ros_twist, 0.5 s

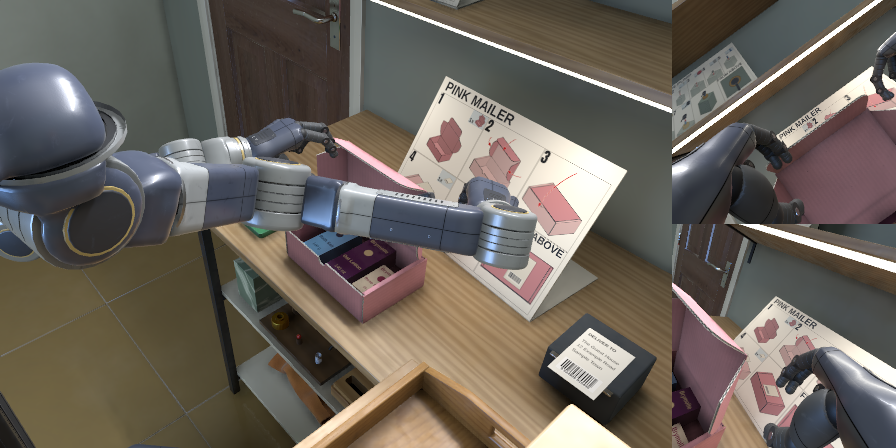R 619 -250 198, 20 42 -89, 80 45 39, 42, tips 15 18 124, 23 75 125, 6 75 125, -10 40 66, -21 39 60. L 523 -2 225, 70 -14 -70, -69 11 -72, 43, tips 15 -18 124, 24 -75 125, 7 -76 125, -9 -41 66, -21 -39 60. Base. Camera 5 -684 789, 49 60 -63, 77 -63 -1

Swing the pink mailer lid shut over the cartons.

right_twist: {linear: {x: 0.000, y: 0.000, z: 0.000}, angular: {x: 0.00, y: 0.00, z: 0.00}}
right_gripper: {position: 0.042}
right_thumb: {thumb_x: 0.000, thumb_y: 0.000, thumb_z: 0.000}
right_index: {index_x: 0.000, index_y: 0.000, index_z: 0.000}
right_middle: {middle_x: 0.000, middle_y: 0.000, middle_z: 0.000}
right_ring: {ring_x: 0.000, ring_y: 0.000, ring_z: 0.000}
right_little: {little_x: 0.000, little_y: 0.000, little_z: 0.000}
left_twist: {linear: {x: 0.025, y: 0.112, z: 0.011}, angular: {x: -0.01, y: 0.42, z: -0.36}}
left_gripper: {position: 0.042}
left_thumb: {thumb_x: 0.000, thumb_y: 0.000, thumb_z: 0.000}
left_index: {index_x: 0.000, index_y: 0.000, index_z: 0.000}
left_middle: {middle_x: 0.000, middle_y: 0.002, middle_z: 0.002}
left_ring: {ring_x: 0.000, ring_y: 0.000, ring_z: 0.000}
left_little: {little_x: 0.000, little_y: 0.000, little_z: 0.000}
cmd_vel: {linear: {x: 0.000, y: 0.000}, angular: {z: 0.000}}
